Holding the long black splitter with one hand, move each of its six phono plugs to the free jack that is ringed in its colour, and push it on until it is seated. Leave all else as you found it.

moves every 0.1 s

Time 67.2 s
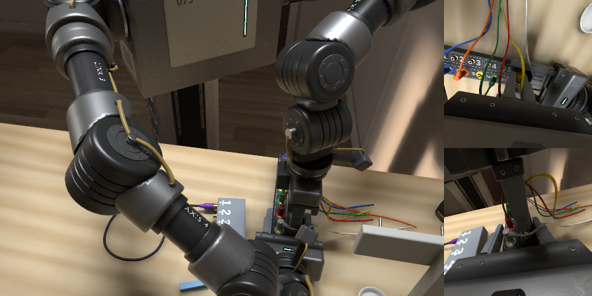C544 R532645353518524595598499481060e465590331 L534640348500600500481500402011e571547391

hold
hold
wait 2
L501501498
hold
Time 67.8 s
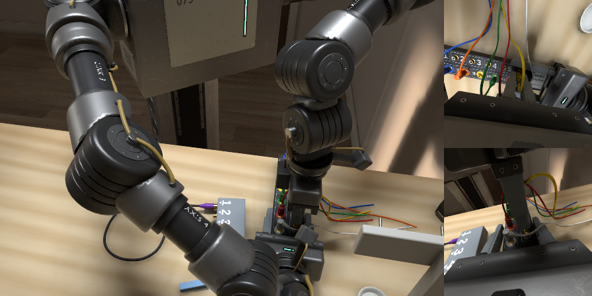C544 R532645353518524595598499481060e465590331 L534640348500600500481500402011e571547391

hold
hold
R500505500 L500488499
L500474499
R500504500 L501459499
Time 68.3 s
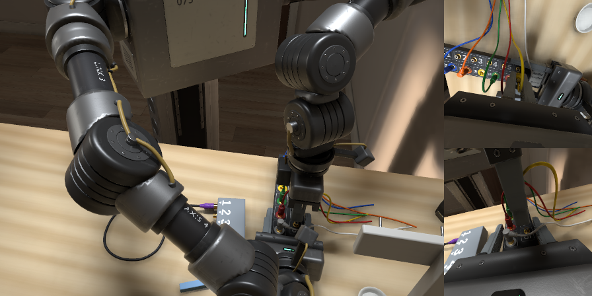C544 R532645353518524595598499481060e465590331 L534636347500600500481500402011e571544392

L501454502e497468513
L499456513e503467516
R500503500 L497465526e511471518
L495480539e519481517
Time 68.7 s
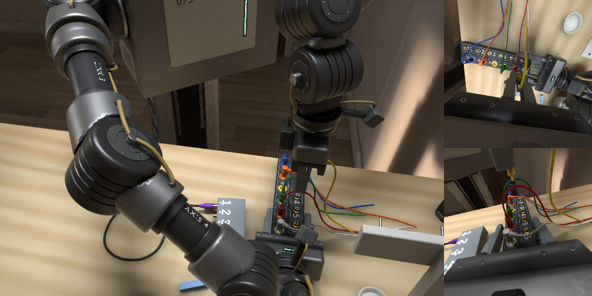C544 R532645353518524595598499481060e465590331 L533619352500600499481499402011e572532398

L495495545e522491513
L495513543e520503506
L496528534e514514497
L497541520e508524489
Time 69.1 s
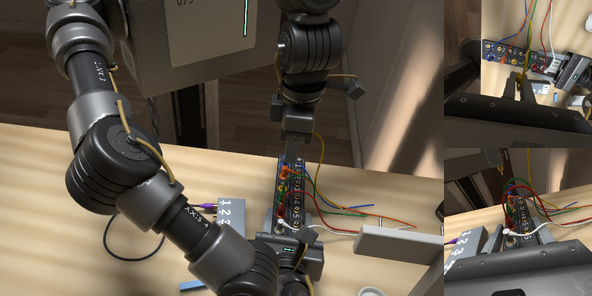C544 R532645353518524595598499481060e465590331 L531622368500600499481499402011e579532401

L498544506e503528486
L499539500
L500529498
L500517499
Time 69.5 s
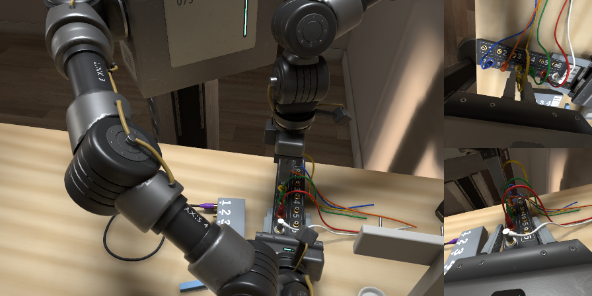C544 R532645353518524595598499481060e465590331 L531637369500600500481500402011e580541396

L500511500
hold
hold
hold
L501500499
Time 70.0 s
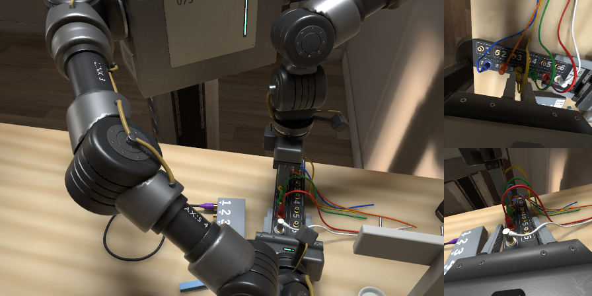C544 R532645353518524595598499481060e465590331 L531639369500600500481500402011e580543396

hold
hold
L500505500
L500510500
L501515500
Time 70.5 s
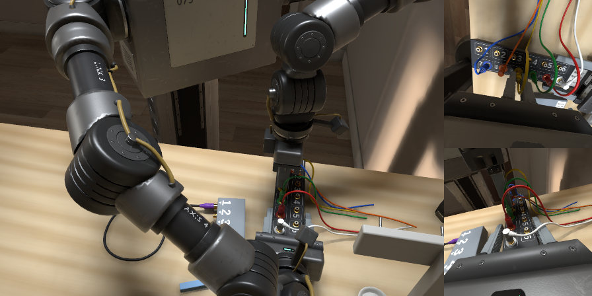C544 R532645353518524595598499481060e465590331 L531642370500600500481500402011e580544395

L501515499
L501513499
L501512499
L501504499
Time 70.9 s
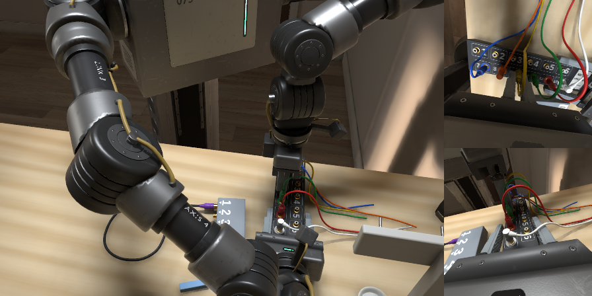C544 R532645353518524595598499481060e465590332 L531644370500600500482500402011e580547394

L501500499
L501499499
hold
hold
R500503500500500501517 L501499499500500500510
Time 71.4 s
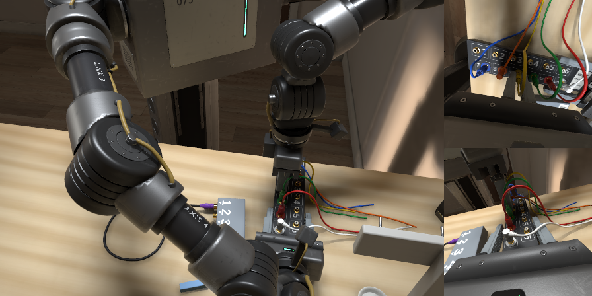C544 R532645353518524595598499481060e465590331 L531644370500600500481500402011e580547394

L501499499500500500506
hold
hold
hold
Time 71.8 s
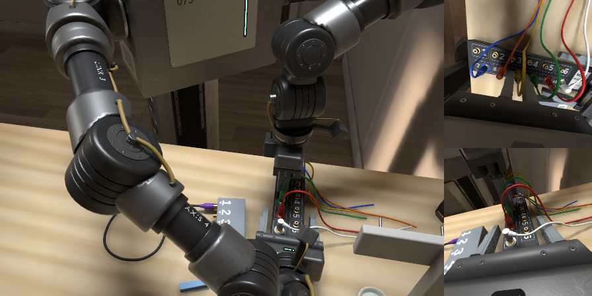C544 R532645353518525595598500481077e465590331 L531643369500600500481500402017e580547394

R499502496496500501500 L499492500
R497502488489500502500 L498479500
R495501475483500503500 L498465500e498472511
R492501465480500504500 L497454501
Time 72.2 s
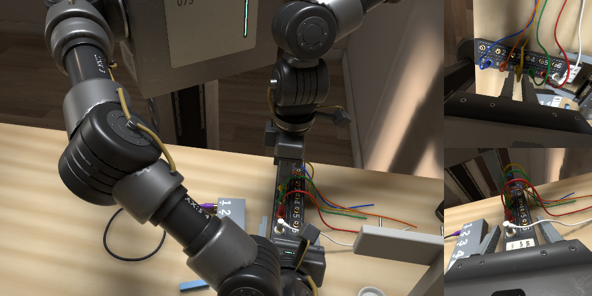C544 R531646346517540590598500481077e466583331 L530634369500600500481500402017e580541396

R491500457482500504500 L497449505
R490499452487500503500e517492507 L497447508
R489494455493499501500e516504506 L497452512
R487487462 L497457516
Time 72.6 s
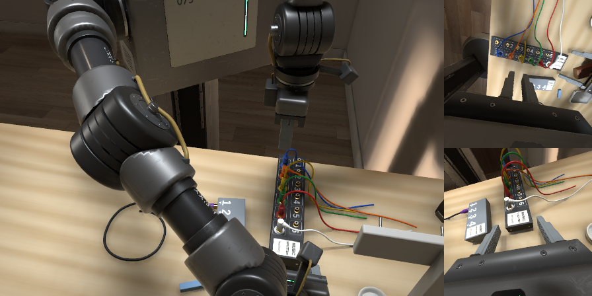C544 R527644329516554583598500481077e471579333 L529614373500600500481500402017e579527404

R483481474 L498468517
R481477486 L498476513
R485481495 L499487508
L500494504
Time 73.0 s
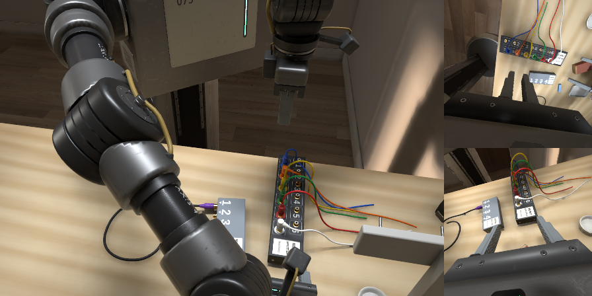C544 R521637323516554583598500482077e467575331 L528606377500600500481500402017e580521409

R499498500
hold
hold
hold
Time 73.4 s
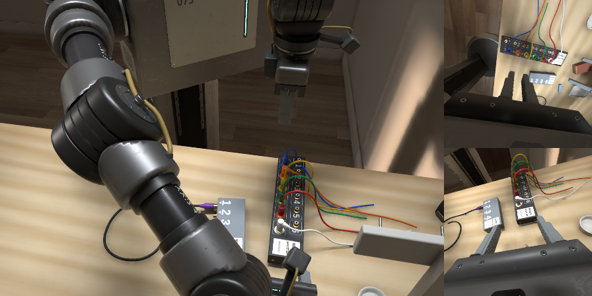C544 R521637323515554583598500482077e467574331 L529606377500600500481500402017e580521409

hold
L499500500
R500500500 L499500501
hold
hold
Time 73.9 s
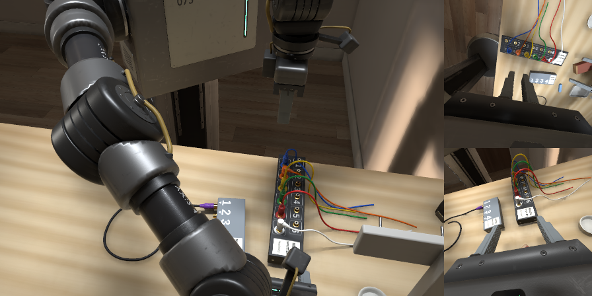C544 R521637323515554583598500482077e467574331 L528606378500600500481500402017e580521409

hold
hold
hold
hold
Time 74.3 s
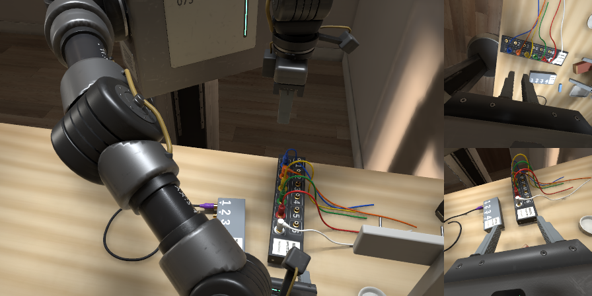C544 R521637323515554583598500482077e467574331 L528606378500600500481500402017e580521409

hold
hold
hold
hold
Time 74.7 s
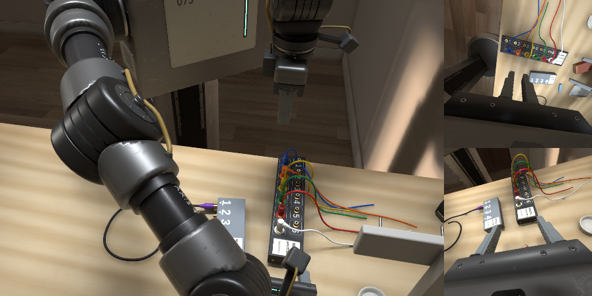C544 R521637323515554583598500482077e467574331 L528606378500600500481500402017e580521409

done
